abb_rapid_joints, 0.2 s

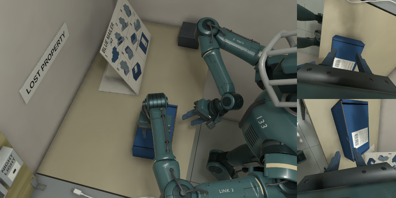R joints 100 19 -105 142 -129 96 31, 341 -49 116, 65 4 -76, 76 6 65, 40. L joints 102 29 -92 98 100 -91 -16, 451 86 167, 1 -1 -100, 100 8 1, 60. Torso joints 331. Base. Camera 332 637 1150, 15 -58 -80, -97 -25 0
T_ROB_R: MoveAbsJ [99.9,19.0,-105.4,142.4,-128.5,96.3,30.9], vmax, fine, tool0;
T_ROB_R: g_MoveTo 40.0;
T_ROB_L: MoveAbsJ [101.5,29.0,-92.2,98.4,100.1,-91.3,-16.0], vmax, fine, tool0;
T_ROB_L: g_MoveTo 59.9;
Set_torso [331.3];
Set_base [0.0,0.0,0.0];

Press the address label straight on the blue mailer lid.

T_ROB_L: MoveAbsJ [101.8,30.1,-91.9,98.5,100.6,-92.4,-17.0], vmax, fine, tool0;
